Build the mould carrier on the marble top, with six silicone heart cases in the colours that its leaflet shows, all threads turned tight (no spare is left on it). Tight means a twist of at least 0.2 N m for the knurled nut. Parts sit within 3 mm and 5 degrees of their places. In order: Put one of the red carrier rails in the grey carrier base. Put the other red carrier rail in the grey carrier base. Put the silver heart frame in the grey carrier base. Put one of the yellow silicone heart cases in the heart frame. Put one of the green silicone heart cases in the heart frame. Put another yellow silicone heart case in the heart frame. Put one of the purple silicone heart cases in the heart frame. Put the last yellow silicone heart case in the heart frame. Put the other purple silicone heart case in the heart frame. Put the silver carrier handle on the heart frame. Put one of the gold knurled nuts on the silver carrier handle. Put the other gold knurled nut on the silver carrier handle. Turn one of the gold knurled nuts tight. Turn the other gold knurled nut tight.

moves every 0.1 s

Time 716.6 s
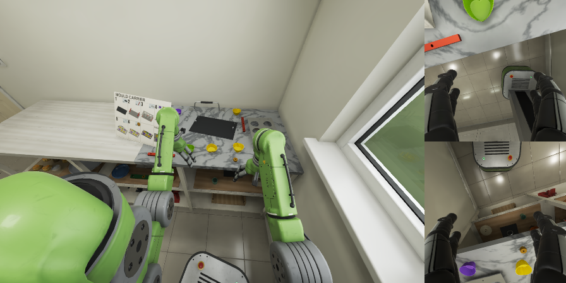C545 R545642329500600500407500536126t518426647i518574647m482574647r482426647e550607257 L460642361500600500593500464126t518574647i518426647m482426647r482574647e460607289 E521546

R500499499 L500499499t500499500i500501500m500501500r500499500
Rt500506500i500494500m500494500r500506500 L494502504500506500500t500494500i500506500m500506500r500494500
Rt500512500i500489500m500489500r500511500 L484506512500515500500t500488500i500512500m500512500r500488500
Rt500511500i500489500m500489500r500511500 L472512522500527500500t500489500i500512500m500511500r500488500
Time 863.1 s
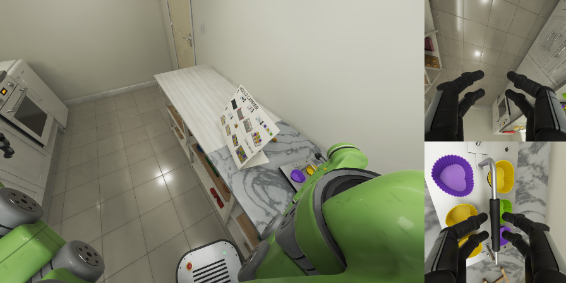C548 R628647321539592511588460527025t518480646i518520646m482520646r482479646e556629269 L329590318472594520429494430038t518527646i518473647m482474646r482526646e398574268 E483549

hold
hold
Rt500499500
R499497499
R493487497
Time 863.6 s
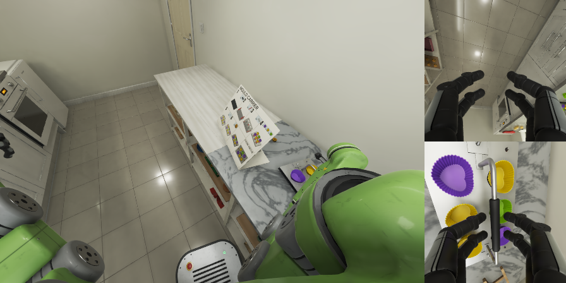C548 R628647321538592511588460527029t518477646i518522646m482522646r482478646e556629269 L328590318472594520429494430038t518527646i518473647m482474646r482526646e398574268 E483549

R486477497499498500500t500497500i500503500m500503500r500497500
R484474507494485500500
R487478520488470501500
R493486531484458501500
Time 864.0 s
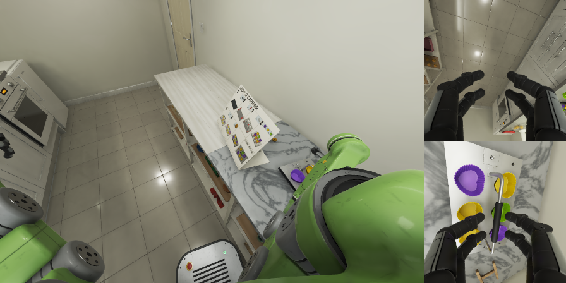C548 R622638324536593511580463547034t518475646i518525646m482525646r482475646e556622271 L329590318472594520429494430038t518527646i518473647m482474646r482526646e398574268 E483549

R498492537483452501500
R501496540483449501500
R501496540485449502500
R500496539486448502500
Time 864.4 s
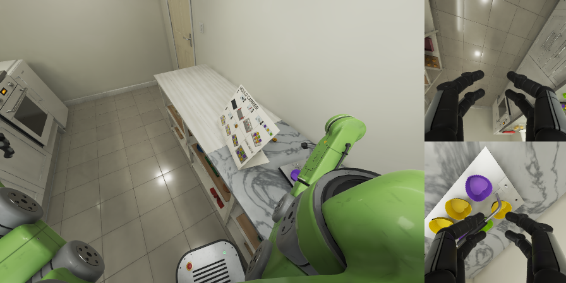C548 R621636338528595510537480591035t518475646i518525646m482525646r482475646e562612281 L328590318472594520429494430038t518527646i518473647m482474646r482526646e398574268 E483549

R500495539488447501500
R499495540490447501500
R499496540491447501500
R500497539492447501500
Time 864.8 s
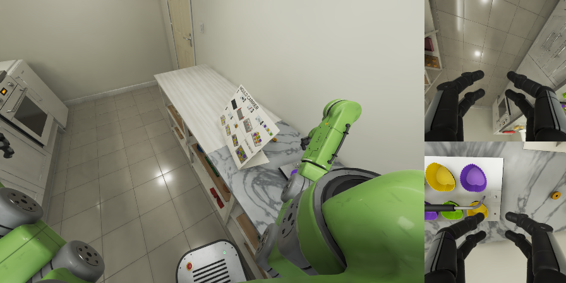C548 R620634354518598510466497594035t518474646i518525646m482525646r482475646e569602292 L328590318472594520429494430038t518527646i518473647m482474646r482526646e398574268 E483549

R500498539493447501500
R498501539495446501500
R495506538496446501500
R492513537498446501500
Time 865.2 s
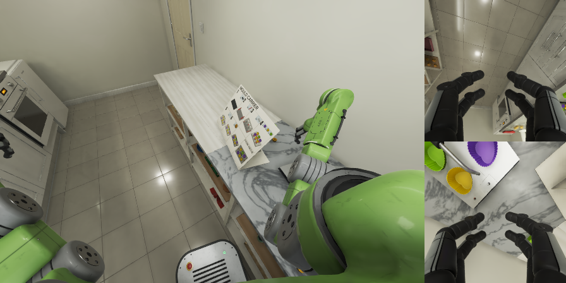C549 R619634370508599509411503545035t518474646i518525646m482525646r482475646e574593304 L328590318472594520429494430038t518527646i518473647m482474646r482526646e398574267 E483549

R491518535499446501500e507496526
R488524534500446500500e505503525 Le499500501
R486529533501446500500
R484532532502447500500
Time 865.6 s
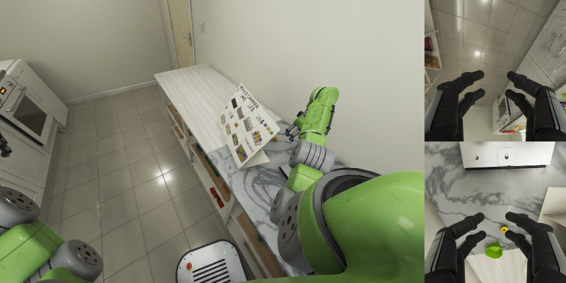C549 R614641385500600508405502470035t518474646i518525646m482525646r482475646e577590315 L328588318472594520429494430038t518527646i518473647m482474646r482526646e398573267 E483549

R485532531503450500500
R487527525504459499500
R491519518504470499500
R496510509503484500500
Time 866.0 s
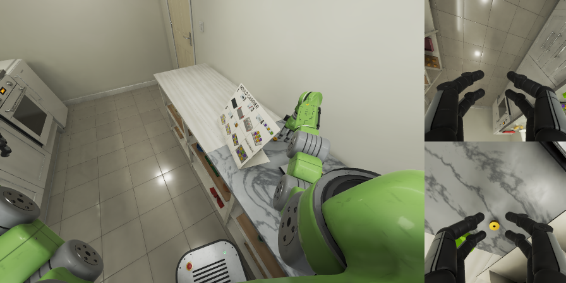C549 R608653396494599508442503419035t518474646i518525646m482525646r482475646e577588322 L328588318472594520429494430038t518527646i518473647m482474646r482526646e398572267 E483549

R499503502502494500500
hold
hold
R498507502
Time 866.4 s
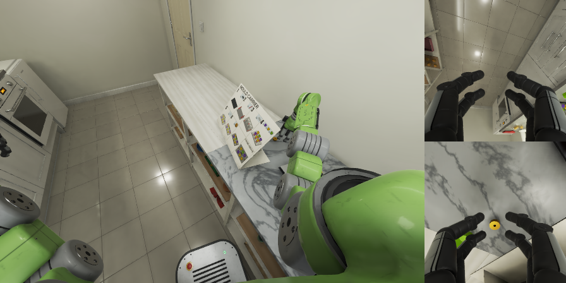C549 R608654398493599509450505414035t518474646i518525646m482525646r482475646e577589323 L329588318472594520429494430038t518527646i518473647m482474646r482526646e398573267 E483549

R495516504
R495519504500500499500
R497517503
R499516501
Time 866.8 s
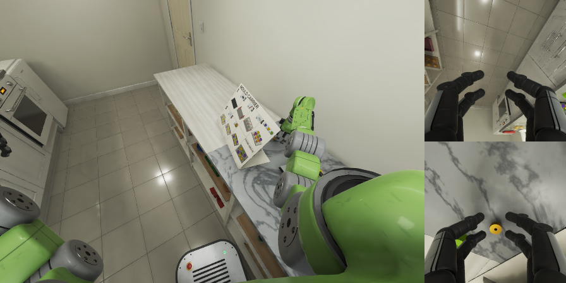C549 R606661400494599509450505414035t518474646i518525646m482525646r482475646e577591325 L329588318472594520429494430038t518527646i518473647m482474646r482526646e398572267 E483549

R499515500
R500508499
hold
hold
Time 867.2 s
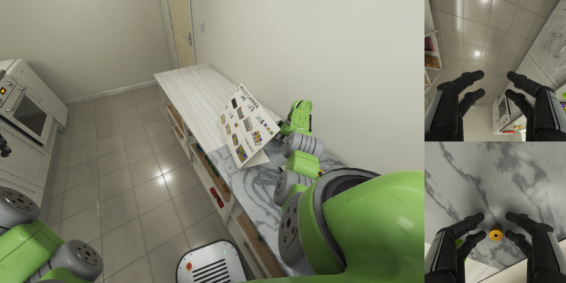C549 R606665400494599509450505414035t518474646i518525646m482525646r482475646e577593325 L329588318472594520429494430038t518527646i518473647m482474646r482526646e398573267 E483549

hold
Rt500505500i500496500m500495500r500505500
Rt500510500i500490500m500490500r500511500
R500500499t500502500i500496500m500497500r500504500
Rt500505499i500491498m500491498r500509498
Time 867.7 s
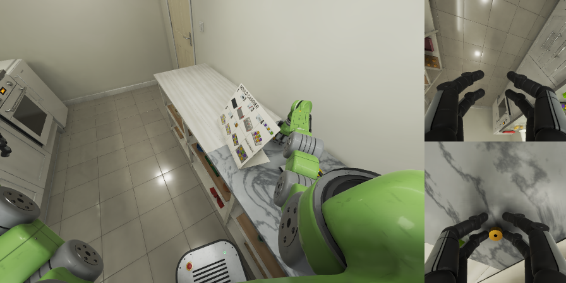C549 R606665400494599509450505414022t518481646i518519646m482520647r482481647e577593325 L329588318472594520429494430038t518527646i518473647m482474646r482526646e398573267 E483549

Rt500506498i500490497m500489496r500511496
Rt500507498
Rt500505498i500494498m500489496r500511496
Rt500502499i500497499
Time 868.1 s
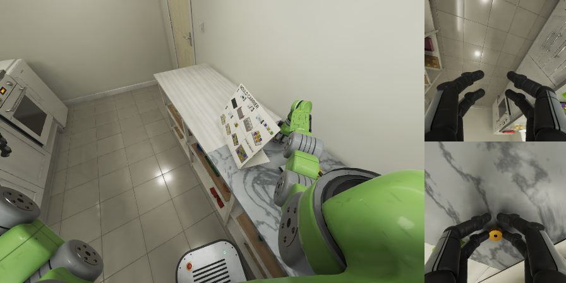C549 R606666400494599509450505414008t518487644i518510643m482519646r482482646e577593325 L329588318472594520429494430038t518527646i518473647m482474646r482526646e398572267 E483549

Rm500489497
hold
hold
hold
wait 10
